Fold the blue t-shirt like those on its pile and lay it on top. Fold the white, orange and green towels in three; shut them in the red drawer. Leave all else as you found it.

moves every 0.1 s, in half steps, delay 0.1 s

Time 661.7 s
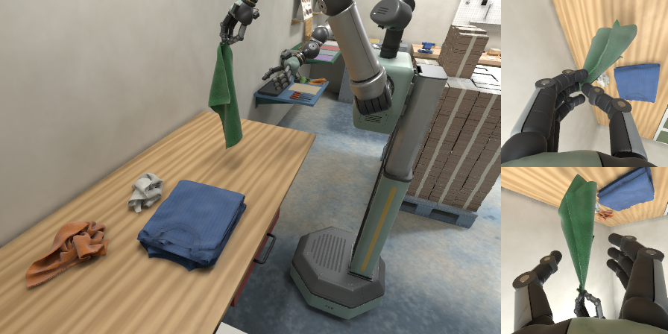C533 R528596570423547457549500413072t500454645i523544647m500544646r477544647e615551669 L483552550454588511563541434000t500504642i523496644m500486647r477496644e564511490

hold
hold
hold
hold
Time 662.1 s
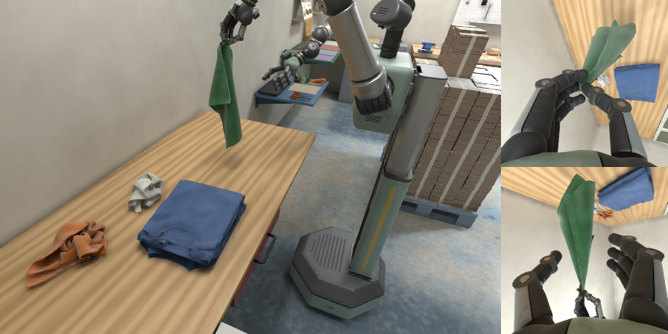C533 R528596570423547457549500413072t500454645i523544647m500544646r477544647e615551669 L483552550454588511563541434000t500504642i523496644m500486647r477496644e564511490

hold
hold
hold
hold
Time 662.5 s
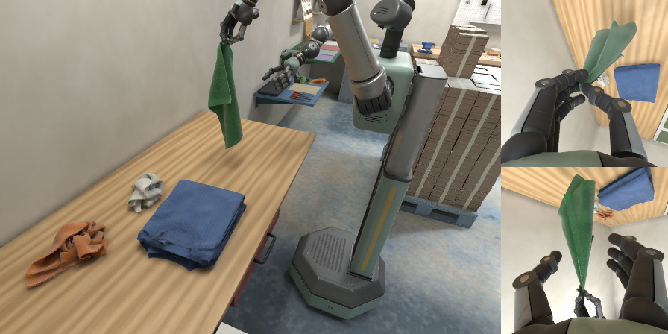C533 R528596570423547457549500413072t500454645i523544647m500544646r477544647e615551669 L483552550454588511563541434000t500504642i523496644m500486647r477496644e564511490

hold
hold
R501500496500504503500t500501500i500499500m500499500r500499500 L503498505503496500500
R497500490500510503500t500504500i500498500m500498500r500498500 L502498514506490499500
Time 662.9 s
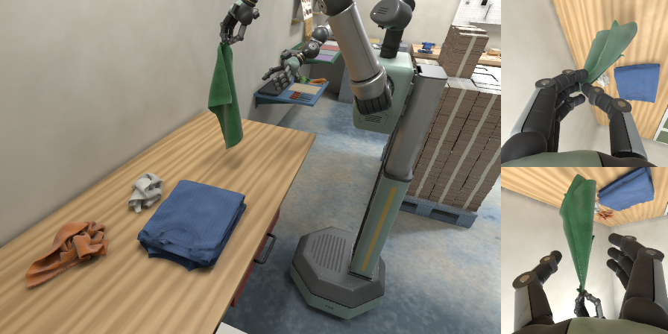C533 R527596570423547457548500412072t500454645i523544647m500544646r477544647e615551669 L483552550454588511564541435000t500504642i523496644m500486647r477496644e564511490

R497498488499514502500t500501500 L500498516506490499500
R494498488499514502500t500502500 L500498516506490499500
R494498488500512503500t500507499i500496500m500496500r500496500 L500500516507490501500e501502518
R495498491500512503500t500503500i500497500m500497500r500497500 L500500516507490501500e503500518
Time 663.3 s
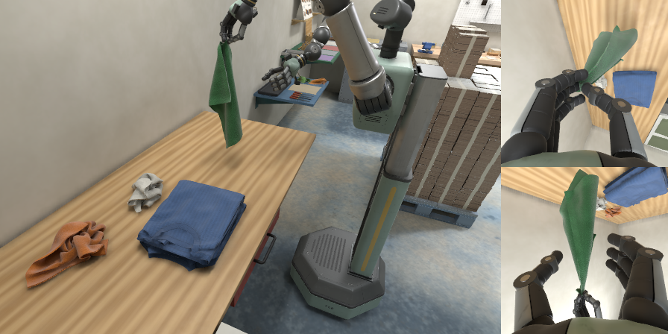C533 R526596568418546465540500408069t500456645i523543647m500543646r477542647e610548664 L482552554454588511569543442000t500504642i523496644m500486647r477496644e563511493

R495498491500514500500i500498500m500498500r500498500 L502496514507490501500e498500519
R492498491500514500500t500506500i500496500m500496500r500496500 L503496515506490499500
R490498490500514503500t500502500i500497500m500497500r500497500 L500500516507490498500
R492500491500512503500t500504500 L500500516508488499500
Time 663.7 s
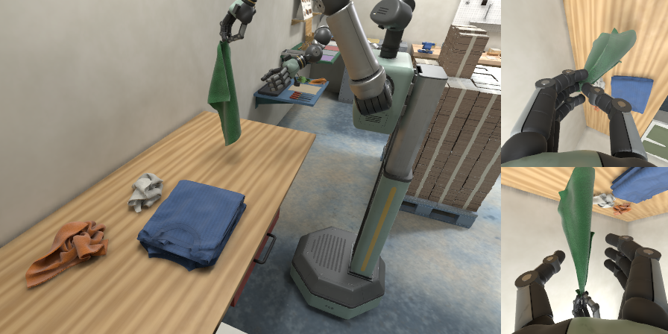C533 R524596566415545473530500405060t500461645i523539647m500539646r477539647e605543657 L482552558453588512573546450000t500504642i523496644m500486647r477496644e563511496

R492498491499512502500t500501500 L500498516507488501500
R492496491499514502500t500502500i500499500m500499500r500499500 L502498517506490499500
R490498490502514501500t500507499i500496500m500496500r500496500e479476453 L503498518506490499500
R490498490502512501500t500503500i500497500m500497500r500497500e481478454 L503498515507490501500
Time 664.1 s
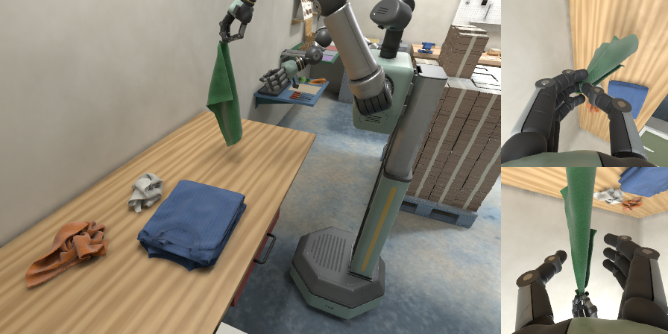C533 R521596565412544481521500402057t500463645i523537647m500537646r477537647e600539648 L481553562453588512578547458000t500504642i523496644m500486647r477496644e562512499

R488498490499514502500i500499500m500499500r500499500 L500498516508490499500
R486500492499514502500t500505500i500496500m500497500r500497500 L500498516508490499500e501502521
R485500493500512500500t500501500i500497500 L500500516506490499500e504504521
R485498493502512501500t500503500i500498500m500498500r500498500 L502498517506490499500
